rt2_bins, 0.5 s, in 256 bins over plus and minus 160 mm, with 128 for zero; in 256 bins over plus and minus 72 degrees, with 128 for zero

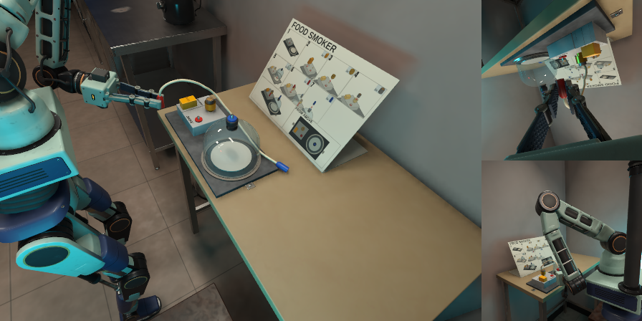R 334 67 126, 81 -55 -20, 56 83 0, 17. Base. Camera 204 -604 586, 37 56 -74, 86 -51 4

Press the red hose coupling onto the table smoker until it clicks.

0 193 98 110 127 127 128 255 128 128 128
